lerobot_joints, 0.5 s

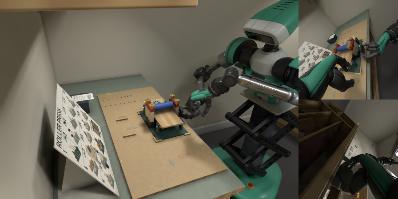R joints 41 42 -60 117 -43 -25 -4, 571 -20 851, 100 -1 2, 1 100 1, 50, tips 15 11 124, 24 75 125, 6 76 125, -10 43 56, -22 42 51. L joints 103 51 -79 95 98 -65 -13, 583 135 944, 0 0 -100, -57 82 0, 30, tips 15 -24 124, 24 -69 125, 6 -70 125, -10 -41 66, -21 -39 59. Torso joints 161. Base. Camera 1056 765 1415, -32 -82 -47, -93 36 1
{"right_j1.pos": 41.0, "right_j2.pos": 42.3, "right_j3.pos": -59.6, "right_j4.pos": 116.7, "right_j5.pos": -42.5, "right_j6.pos": -24.5, "right_j7.pos": -4.0, "right_grip.pos": 52, "right_thumb_x.pos": 14.5, "right_thumb_y.pos": 10.7, "right_thumb_z.pos": 124.2, "right_index_x.pos": 24.0, "right_index_y.pos": 75.0, "right_index_z.pos": 125.0, "right_middle_x.pos": 6.0, "right_middle_y.pos": 76.4, "right_middle_z.pos": 124.6, "right_ring_x.pos": -10.5, "right_ring_y.pos": 43.0, "right_ring_z.pos": 55.9, "right_little_x.pos": -21.9, "right_little_y.pos": 41.6, "right_little_z.pos": 51.1, "left_j1.pos": 103.5, "left_j2.pos": 51.1, "left_j3.pos": -78.7, "left_j4.pos": 94.7, "left_j5.pos": 98.5, "left_j6.pos": -65.0, "left_j7.pos": -12.6, "left_grip.pos": 31, "left_thumb_x.pos": 14.9, "left_thumb_y.pos": -24.4, "left_thumb_z.pos": 124.2, "left_index_x.pos": 23.8, "left_index_y.pos": -68.7, "left_index_z.pos": 125.0, "left_middle_x.pos": 5.8, "left_middle_y.pos": -70.0, "left_middle_z.pos": 124.9, "left_ring_x.pos": -10.0, "left_ring_y.pos": -40.5, "left_ring_z.pos": 66.1, "left_little_x.pos": -21.5, "left_little_y.pos": -38.8, "left_little_z.pos": 59.5, "t1.pos": 160.7, "forward.pos": 0.0, "left.pos": 0.0, "turn_left.pos": 0.0}

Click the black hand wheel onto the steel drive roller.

{"right_j1.pos": 40.1, "right_j2.pos": 42.9, "right_j3.pos": -59.7, "right_j4.pos": 118.0, "right_j5.pos": -42.9, "right_j6.pos": -25.1, "right_j7.pos": -4.3, "right_grip.pos": 36, "right_thumb_x.pos": 17.5, "right_thumb_y.pos": 40.2, "right_thumb_z.pos": 119.4, "right_index_x.pos": 22.9, "right_index_y.pos": 63.9, "right_index_z.pos": 123.5, "right_middle_x.pos": 6.0, "right_middle_y.pos": 65.2, "right_middle_z.pos": 122.2, "right_ring_x.pos": -10.2, "right_ring_y.pos": 42.7, "right_ring_z.pos": 56.0, "right_little_x.pos": -21.2, "right_little_y.pos": 40.9, "right_little_z.pos": 51.4, "left_j1.pos": 103.5, "left_j2.pos": 51.1, "left_j3.pos": -78.7, "left_j4.pos": 94.7, "left_j5.pos": 98.5, "left_j6.pos": -65.0, "left_j7.pos": -12.6, "left_grip.pos": 31, "left_thumb_x.pos": 14.4, "left_thumb_y.pos": -25.1, "left_thumb_z.pos": 124.3, "left_index_x.pos": 23.8, "left_index_y.pos": -67.9, "left_index_z.pos": 125.0, "left_middle_x.pos": 5.8, "left_middle_y.pos": -69.9, "left_middle_z.pos": 124.9, "left_ring_x.pos": -10.1, "left_ring_y.pos": -40.5, "left_ring_z.pos": 65.4, "left_little_x.pos": -21.3, "left_little_y.pos": -38.9, "left_little_z.pos": 59.7, "t1.pos": 160.6, "forward.pos": 0.0, "left.pos": 0.0, "turn_left.pos": 0.0}
